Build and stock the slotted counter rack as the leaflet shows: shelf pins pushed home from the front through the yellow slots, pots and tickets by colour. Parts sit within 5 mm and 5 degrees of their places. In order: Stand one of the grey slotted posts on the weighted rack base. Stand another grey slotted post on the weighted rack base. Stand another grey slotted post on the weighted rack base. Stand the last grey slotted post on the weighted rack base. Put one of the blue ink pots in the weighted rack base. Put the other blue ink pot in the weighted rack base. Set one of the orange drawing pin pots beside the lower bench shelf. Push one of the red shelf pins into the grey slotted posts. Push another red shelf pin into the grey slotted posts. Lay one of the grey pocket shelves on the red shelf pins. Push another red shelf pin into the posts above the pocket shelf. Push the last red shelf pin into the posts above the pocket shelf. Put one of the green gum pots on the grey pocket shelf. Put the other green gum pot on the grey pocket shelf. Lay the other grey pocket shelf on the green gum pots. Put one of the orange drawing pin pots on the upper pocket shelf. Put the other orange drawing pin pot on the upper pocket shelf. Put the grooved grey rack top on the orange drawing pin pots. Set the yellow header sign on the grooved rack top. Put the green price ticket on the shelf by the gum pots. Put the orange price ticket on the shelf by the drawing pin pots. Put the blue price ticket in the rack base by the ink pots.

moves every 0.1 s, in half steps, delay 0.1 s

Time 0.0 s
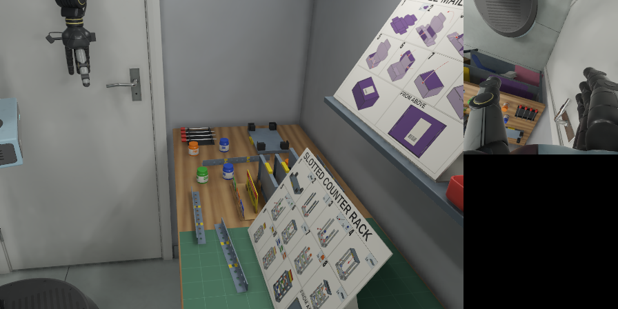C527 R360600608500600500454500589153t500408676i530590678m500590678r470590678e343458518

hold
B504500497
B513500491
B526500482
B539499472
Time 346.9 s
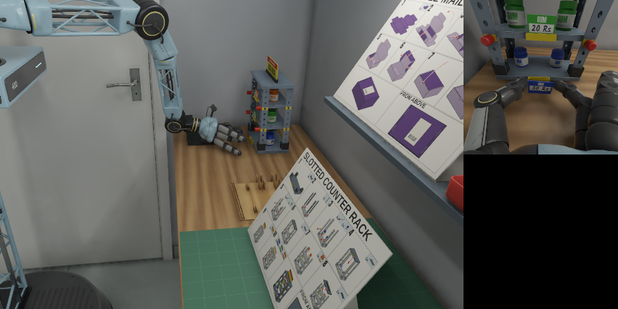C527 R511666627596526512513500401048t500463676i530617664m500534678r470620661e432542573

R514494503e498494501
R528490505501500502500e502496499
R534488508502498503500
R539486507
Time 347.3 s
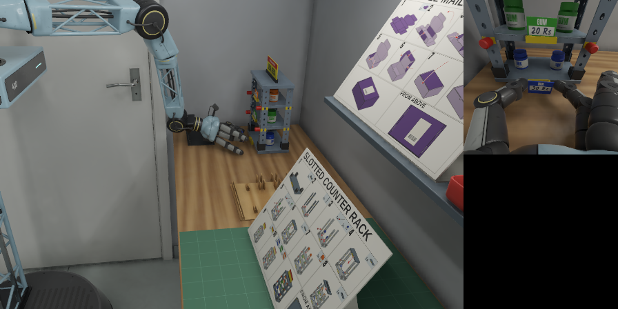C527 R513665628596526512513500401048t500463676i530617664m500534678r470620661e432541573

R538492506
R529498504
R521504503
R510506500
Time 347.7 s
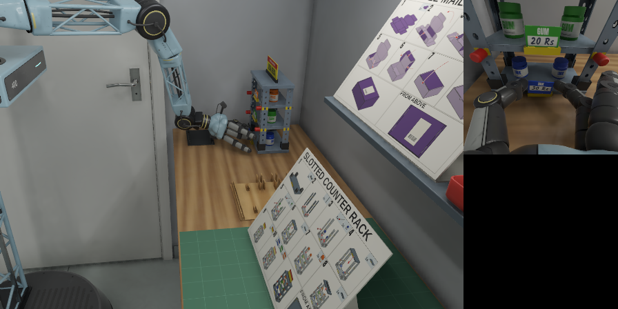C527 R521664629595527513513501401048t500463676i530617664m500534678r470620661e433542571

R504508499
R501508497
hold
R501500497497500499500
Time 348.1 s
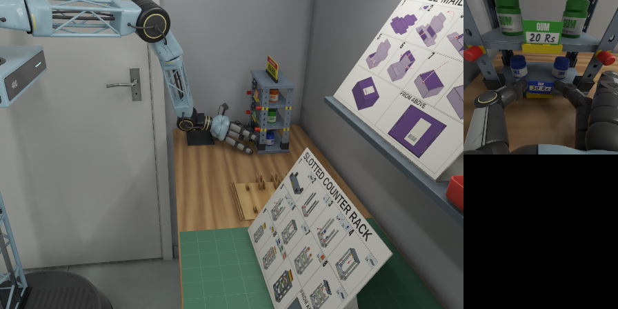C527 R522665629595527513514501401048t500463676i530617664m500534678r470620661e433543571

R500500500494500499500
R498502501492500498500
R499504503490500500500
R499506503492502498500
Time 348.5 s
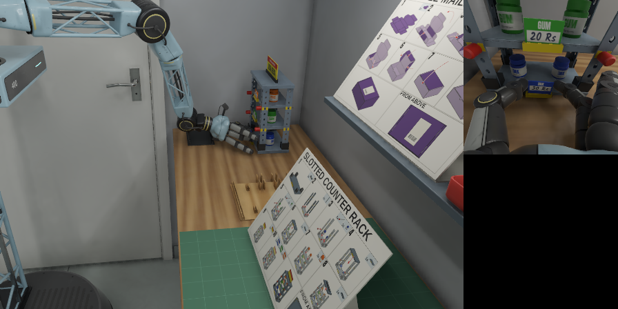C527 R522666629596527512514497401048t500463676i530617664m500534678r470620661e433544572

R499506503494502499500
R498508501497500499500
R500504500
hold
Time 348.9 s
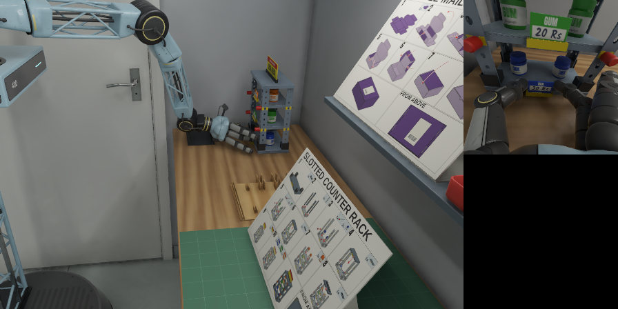C527 R522667629596527511513493401048t500463676i530617664m500534678r470620661e432546573

hold
hold
Ri500503498m500499500
Rt500501500i500501500m500499500
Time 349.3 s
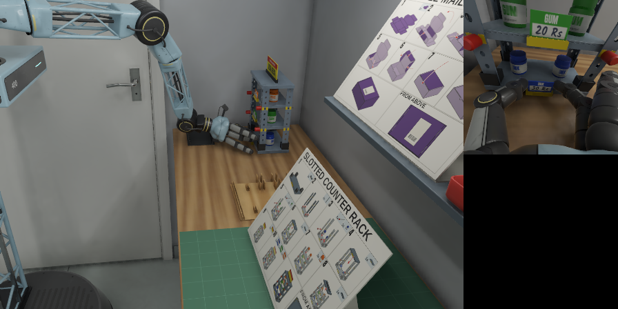C527 R522667629596527511513493401048t500463676i530617664m500534678r470620661e432546573

Rt500499500m500501500
Rm500501500
Rt500498500m500502500
Rt500498500m500502500
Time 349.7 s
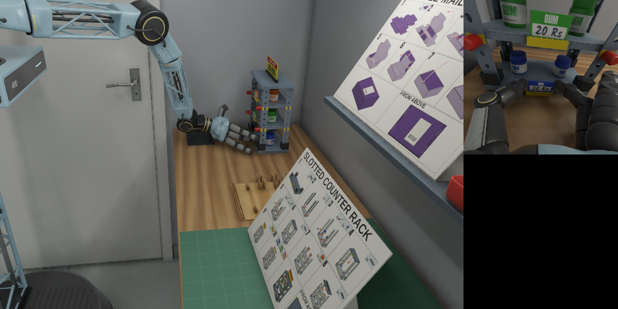C527 R522667629596527511513493401050t500463676i530616664m500536679r470620661e432546573

Rt500497500i500502498m500503500r500501499
Ri500505496r500503498
Ri500506495r500503497
Ri500505496r500502498
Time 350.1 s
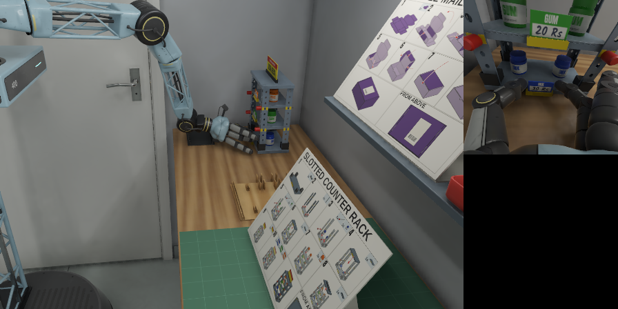C527 R522667629596527511513493401055t500460676i530619662m500538679r470622659e432546573

Ri500505495r500503497
Ri500504496r500503497
Ri500504496
Ri500503497r500503497
Rr500503497
R497500499r500503497
R493498497i500503497
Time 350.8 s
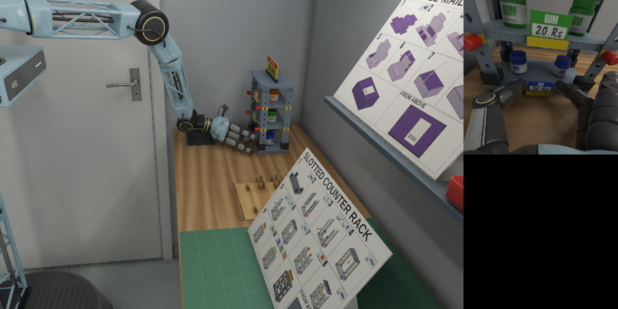C527 R522667629596527511513493401056t500460676i530619662m500538679r470619662e432546573

R483498497i500506495r500506494
R469494494
R451490492501500497500i500505496r500507494
R437478489501500494500i500503497
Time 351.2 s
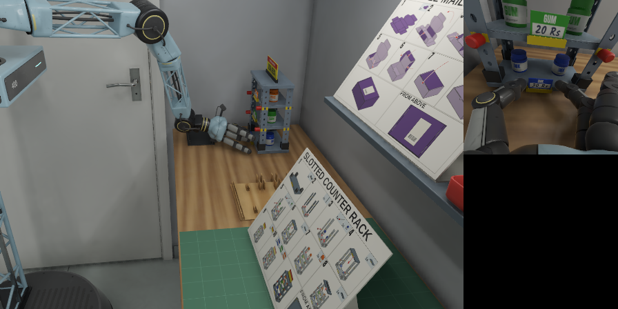C527 R518666628596527511513493401056t500460676i530623659m500538679r470619662e431543574

R424466488502500489500t500497500m500503500r500504497
R415450485505500482500t500493500m500506500r500503497e475466531
R407438484508500476500t500490500m500509500
R402424484510498472500t500490500m500510500
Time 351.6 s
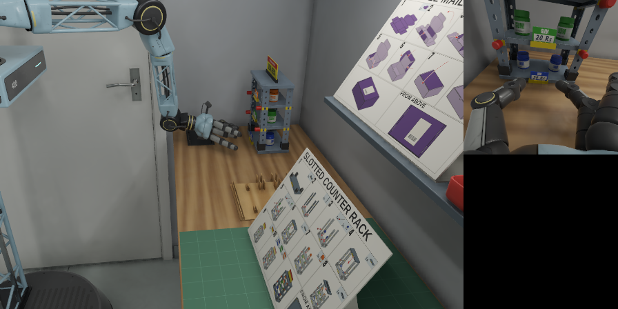C527 R504660626597520512514494401060t500457676i530624657m500541679r470623658e429537577

R407422484510498469500
R414428483512498468500
R431444487511498473500
R454462493507498481500
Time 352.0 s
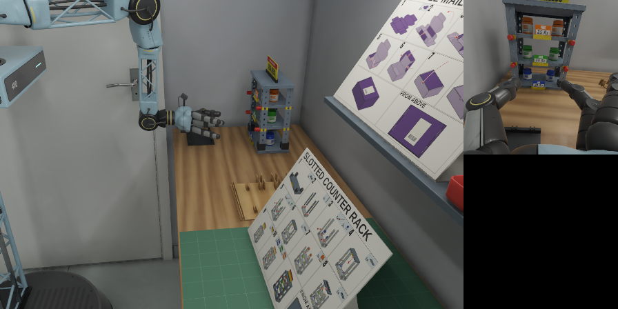C527 R483643623599499516516499401079t500448676i530625657m500550679r470625657e422531584

R477478494504500488500
hold
R499498498
hold
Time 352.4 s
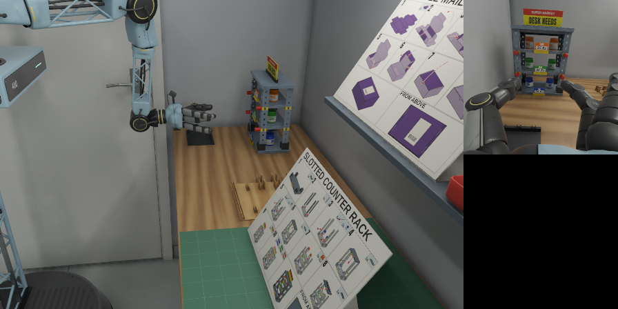C527 R479639622598492516517500401080t500448676i530625657m500551679r470625657e421532585

hold
hold
hold
hold
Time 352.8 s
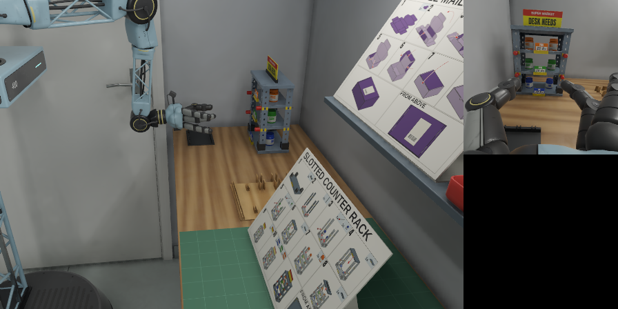C527 R479639622598492516516500401080t500448676i530625657m500551679r470625657e421532585

hold
hold
hold
hold
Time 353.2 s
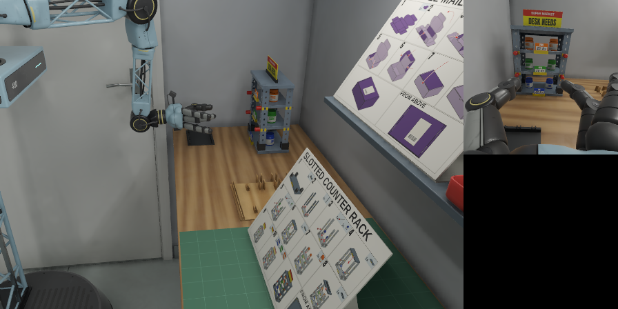C527 R479639622598492516516500401080t500448676i530625657m500551679r470625657e421532585

done
